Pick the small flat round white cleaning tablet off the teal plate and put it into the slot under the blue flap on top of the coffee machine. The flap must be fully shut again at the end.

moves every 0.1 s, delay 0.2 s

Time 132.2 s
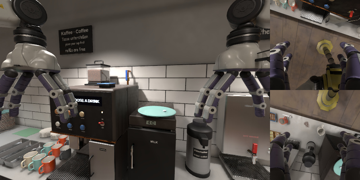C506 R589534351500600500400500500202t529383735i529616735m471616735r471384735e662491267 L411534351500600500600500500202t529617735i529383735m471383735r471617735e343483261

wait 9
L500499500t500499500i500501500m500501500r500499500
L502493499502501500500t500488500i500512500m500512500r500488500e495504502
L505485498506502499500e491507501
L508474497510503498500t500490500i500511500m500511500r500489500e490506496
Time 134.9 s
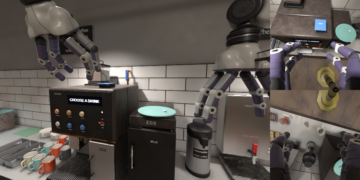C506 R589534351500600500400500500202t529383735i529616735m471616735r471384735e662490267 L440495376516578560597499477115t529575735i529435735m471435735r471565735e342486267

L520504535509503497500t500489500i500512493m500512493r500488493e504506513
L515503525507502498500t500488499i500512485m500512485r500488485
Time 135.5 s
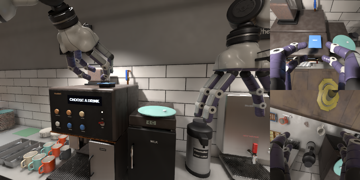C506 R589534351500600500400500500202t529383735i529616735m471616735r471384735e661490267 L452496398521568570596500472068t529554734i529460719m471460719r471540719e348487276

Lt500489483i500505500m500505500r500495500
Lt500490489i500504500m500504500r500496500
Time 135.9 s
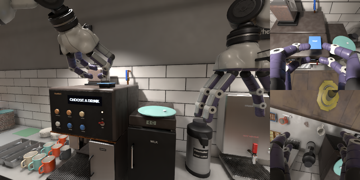C506 R589534351500600500400500500202t529383735i529616735m471616735r471384735e662490267 L453496398521567571596500471039t529537716i529472710m471472710r471528710e347488276

L500501501t500500499i500504499m500504499r500496499
L501506504t500497500i500501500m500501500r500499500
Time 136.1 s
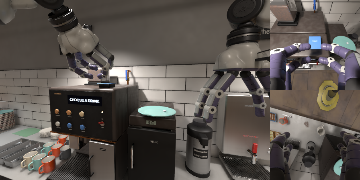C506 R589534351500600500400500500202t529383735i529616735m471616735r471384735e662490267 L453496398521567571596500471032t529531711i529473710m471473710r471527710e347488276

L503512509500499500500t500498499i500504498m500504498r500496498
L505520515500498500500t500497501i500499501m500499501r500501501
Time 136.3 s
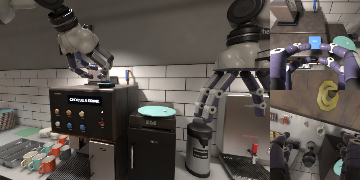C506 R589534351500600500400500500202t529383735i529616735m471616735r471384735e662490267 L453496398521567571596500471028t529528710i529474710m471474710r471526710e347488276

L506525518
L505521518500499500500
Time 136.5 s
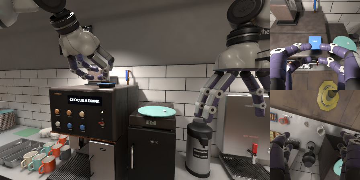C506 R589534351500600500400500500202t529383735i529616735m471616735r471384735e662490268 L453498400521567571596500471025t529527710i529476710m471476710r471524710e348489277

L504513516m500499500r500501500
L505503515i500499500e507499506
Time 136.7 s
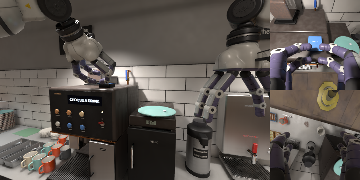C506 R589534351500600500400500500202t529383735i529616735m471616735r471384735e661490267 L454504404520567571596500473025t529526711i529475710m471475710r471525710e348490280

L505498515
L504492514t500500499
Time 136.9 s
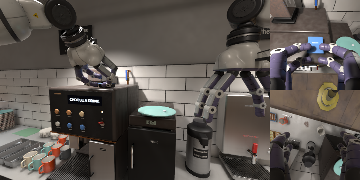C506 R589534351500600500400500500202t529383735i529616735m471616735r471384735e662490267 L455507408520567571596500473025t529526711i529475711m471475711r471525711e350491282

L503486515
L505479521m500499502r500501502
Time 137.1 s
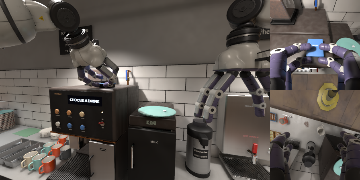C506 R589534351500600500400500500202t529383735i529616735m471616735r471384735e662490268 L456507411520568571596500473026t529526711i529474711m471475710r471525709e352490284

R501502503 L507475522
L507468521
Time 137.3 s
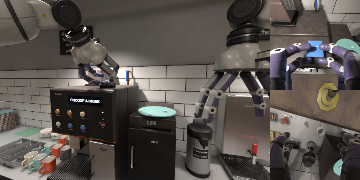C506 R589534351500600500400500500202t529383735i529616735m471616735r471384735e662491268 L457503413520567571596500473026t529526710i529474711m471475710r471525710e355490285

L506468522
R500499499 L508476529e532495512
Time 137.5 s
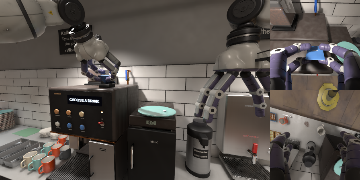C506 R589534351500600500400500500202t529383735i529616735m471616735r471384735e662490267 L458498418520568570596500472026t529526710i529474711m471474711r471526711e360489287

L509486535e531498513
R501501501 L509492529e525501512
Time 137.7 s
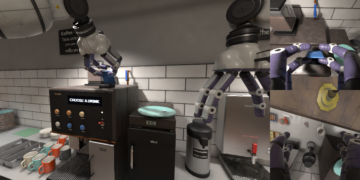C506 R589534351500600500400500500202t529383735i529616735m471616735r471384735e661490268 L460491423520568570596500472026t529526710i529474711m471474711r471526711e367488292

L506495520e516502508
L502497510e505500502
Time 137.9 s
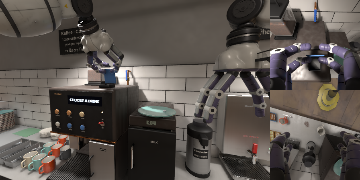C506 R589534351501600500400501500202t529383735i529616735m471616735r471384735e662490267 L461488430521569570596499472026t529526710i529474711m471474711r471526711e375488295

L500499504e497500498
hold
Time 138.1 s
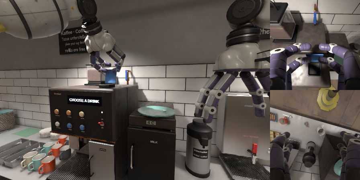C506 R589534351500600500400500500202t529383735i529616735m471616735r471384735e662490267 L463487435520569570596500472026t529526710i529474711m471474711r471526711e380488297

hold
hold
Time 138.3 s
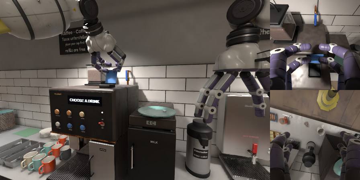C506 R589534351500600500400500500202t529383735i529616735m471616735r471384735e662490268 L463487436520568571596500473026t529526710i529474711m471474711r471526711e381488298

hold
hold
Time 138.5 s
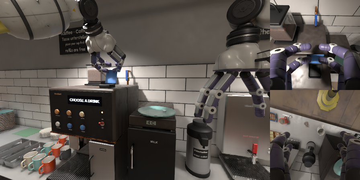C506 R589534351500600500400500500202t529383735i529616735m471616735r471384735e662491268 L463487436520567571596500473026t529526710i529474711m471474711r471526711e380488297

L501499500
hold
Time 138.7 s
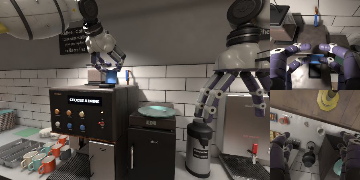C506 R589534351500600500400500500202t529383735i529616735m471616735r471384735e662491268 L463487436520567572596500473026t529526710i529474711m471474711r471526711e380488297

hold
hold
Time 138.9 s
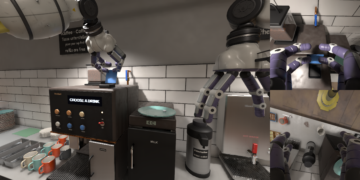C506 R589534351500600500400500500202t529383735i529616735m471616735r471384735e662491267 L463486436520567572596500473026t529526710i529474711m471474711r471526711e380488297

L500501500
L501501495
L504501485
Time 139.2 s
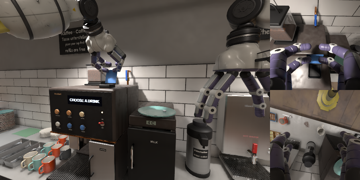C506 R589534351500600500400500500202t529383735i529616735m471616735r471384735e662491267 L463486436520567571596500473026t529526710i529474711m471474711r471526711e380488297

L509500474
L516500463
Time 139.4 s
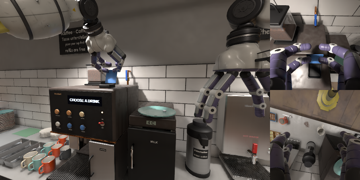C506 R589534351500600500400500500202t529383735i529616735m471616735r471384735e662491267 L463487435520567571596500473026t529526710i529474711m471474711r471526711e380488297

L525503462
L538505470e511489490
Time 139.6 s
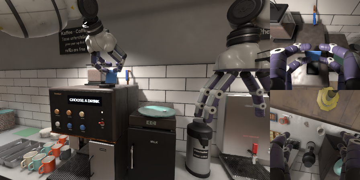C506 R589534351500600500400500500202t529383735i529616735m471616735r471384735e662491267 L465487430520567572596500473026t529526710i529474711m471474711r471526711e377487294

L548506480e526490497
L554506486498501500500e534492502
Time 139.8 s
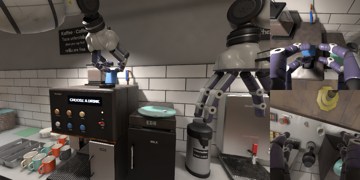C506 R589534351500600500400500500202t529383735i529616735m471616735r471384735e662491268 L471487421520566573596500474026t529526710i529474711m471474711r471526711e375484291

L553506488499501500500e536494504
L553506488e536495504
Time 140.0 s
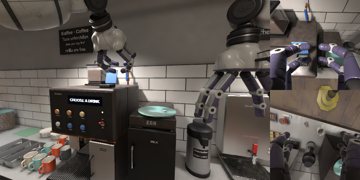C506 R589534351500600500400500500202t529383735i529616735m471616735r471384735e662490268 L481488416520566572596500473026t529526710i529474711m471474711r471526711e380482290

L553506489500501500500e536495503
L553507490e536496502
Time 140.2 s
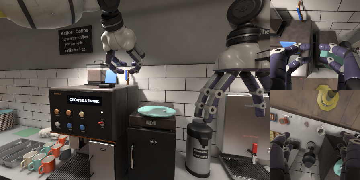C506 R589534351500600500400500500202t529383735i529616735m471616735r471384735e662490267 L492490414520567572596500473026t529526710i529474711m471474711r471526711e388480290

L552510491500502500500e536499503
L550516495e535503505
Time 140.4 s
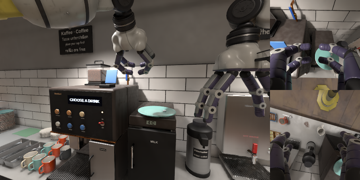C506 R589534351500600500400500500202t529383735i529616735m471616735r471384735e662490268 L504491411520567571596500473026t529526710i529474711m471474711r471526711e397479291

L546523501499501499500e532507509
L542532508498501498500e529511513
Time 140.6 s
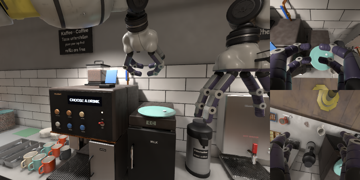C506 R589534351500600500400500500202t529383735i529616735m471616735r471384735e661490268 L516493409520568571596501472026t529526710i529474711m471474711r471526711e406479292

L534539515498501499500
L526543520497501499500
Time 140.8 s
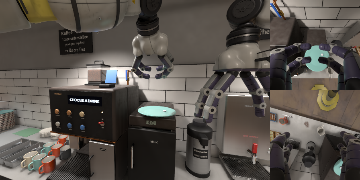C506 R589534351500600500400500500202t529383735i529616735m471616735r471384735e662490268 L526498409520569570596500472026t529526710i529474711m471474711r471526711e414480294

L521545522497501498500
L517545521497501498500
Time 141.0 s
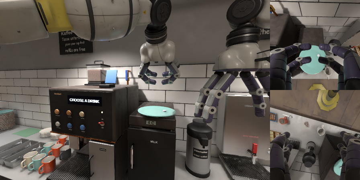C506 R589534351500600500400500500202t529383735i529616735m471616735r471384735e661490268 L534506412521570568596499472026t529526710i529474711m471474711r471526711e420483297

L514544517497501499500
L509541512497501499500
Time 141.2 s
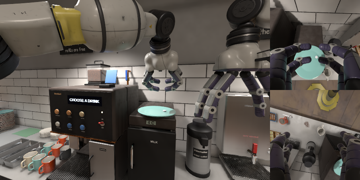C506 R589534351500600500400500500202t529383735i529616735m471616735r471384735e661490267 L539516416521572566596497472026t529526710i529474711m471474711r471526711e425488302

L504533506497501499500
L500522502498500499500
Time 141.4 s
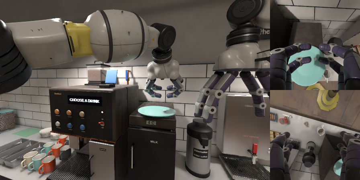C506 R589534351500600500400500500202t529383735i529616735m471616735r471384735e662490267 L543526420522574563596496471026t529526710i529474711m471474711r471526711e428493306

L498511500498500499500e497501502
hold
